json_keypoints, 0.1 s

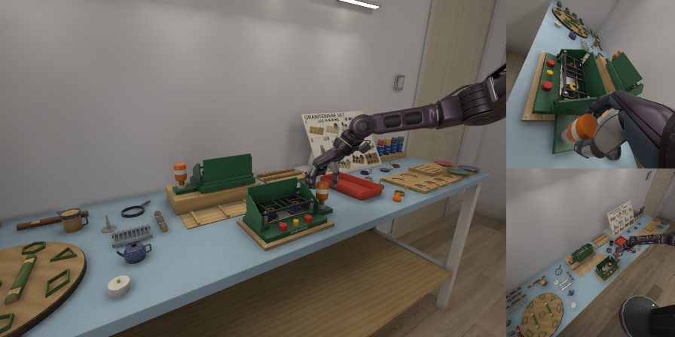R 507 -298 88, -1 -1 -100, 88 47 -1, 42, tips 13 12 105, 20 66 105, 5 66 105, -8 34 53, -18 33 47. Base. Camera 271 390 355, 56 -78 -29, -81 -58 -1
{"arm": {"points": [508.7, -297.9, 207.7, 479.9, -313.0, 88.1, 534.7, -284.0, 87.3], "thumb": [12.7, 11.8, 104.5], "index": [20.5, 66.5, 105.2], "middle": [4.9, 66.4, 105.3], "ring": [-8.2, 33.8, 53.5], "little": [-17.8, 32.6, 47.5]}, "base": [0.0, 0.0, 0.000]}

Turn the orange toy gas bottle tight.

{"arm": {"points": [509.4, -298.6, 208.2, 491.3, -324.1, 88.5, 526.8, -275.0, 88.0], "thumb": [12.8, 14.3, 104.5], "index": [20.0, 63.9, 105.2], "middle": [5.3, 63.9, 105.3], "ring": [-8.2, 33.8, 55.4], "little": [-17.8, 32.6, 49.0]}, "base": [-0.1, -0.1, 0.000]}
